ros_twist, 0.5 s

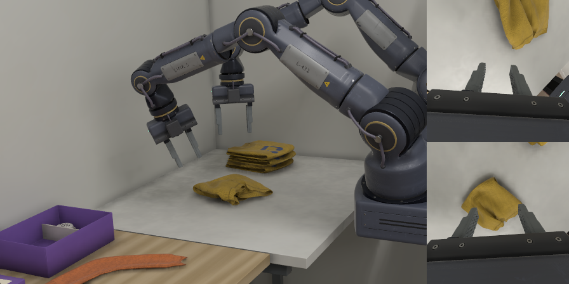R 572 -83 941, -4 6 -100, -85 -52 0, 68. L 582 149 920, -24 -29 -93, -72 -58 37, 41. Base. Camera -308 1589 1362, 48 -85 -23, -87 -48 -5

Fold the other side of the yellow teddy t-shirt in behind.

right_twist: {linear: {x: 0.023, y: -0.006, z: -0.040}, angular: {x: 0.05, y: 0.02, z: -0.68}}
right_gripper: {position: 0.058}
left_twist: {linear: {x: 0.042, y: -0.079, z: -0.030}, angular: {x: -0.04, y: -0.33, z: -0.54}}
left_gripper: {position: 0.041}
cmd_vel: {linear: {x: 0.000, y: 0.000}, angular: {z: 0.000}}
